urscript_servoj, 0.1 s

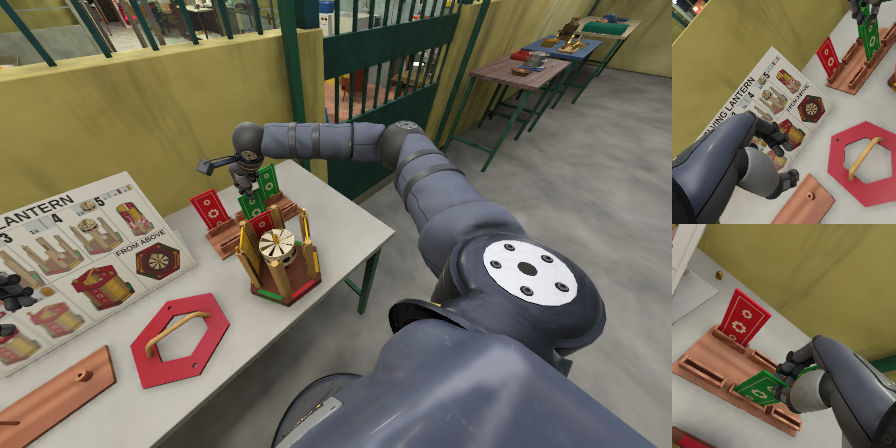R joints 84 41 -85 89 59 -67 51, 650 -191 159, -4 0 -100, 100 4 -4, 0, tips 15 39 124, 24 54 125, 6 54 125, -10 40 61, -21 40 55. L joints 101 65 -88 121 78 -69 40, 500 220 272, -1 0 -100, -94 34 0, 24, tips 15 -27 124, 23 -66 126, 6 -66 125, -10 -40 66, -22 -39 59. Torso joints 647. Base. Camera 109 -52 596, 49 -44 -75, -66 -75 0
servoj([1.4588, 0.7125, -1.4912, 1.5488, 1.0318, -1.1664, 0.8892]) # right
rq_move(255) # right
set_thumb([0.015, 0.039, 0.124]) # right
set_index([0.024, 0.054, 0.125]) # right
set_middle([0.006, 0.054, 0.125]) # right
set_ring([-0.010, 0.040, 0.061]) # right
set_little([-0.021, 0.040, 0.055]) # right
servoj([1.7673, 1.1352, -1.5273, 2.1119, 1.3648, -1.2045, 0.6931]) # left
rq_move(190) # left
set_thumb([0.015, -0.027, 0.124]) # left
set_index([0.023, -0.066, 0.126]) # left
set_middle([0.006, -0.066, 0.125]) # left
set_ring([-0.010, -0.040, 0.066]) # left
set_little([-0.022, -0.039, 0.059]) # left
set_torso([0.647])
set_base([0.000, 0.000, 0.0000])

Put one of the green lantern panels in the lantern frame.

servoj([1.4601, 0.7123, -1.4904, 1.5486, 1.0332, -1.1679, 0.8884]) # right
rq_move(254) # right
set_thumb([0.016, 0.047, 0.122]) # right
set_index([0.023, 0.049, 0.123]) # right
set_middle([0.006, 0.049, 0.123]) # right
set_ring([-0.010, 0.040, 0.058]) # right
set_little([-0.021, 0.040, 0.053]) # right
set_index([0.023, -0.067, 0.126]) # left
set_little([-0.021, -0.039, 0.059]) # left
set_base([0.000, 0.000, 0.0001])
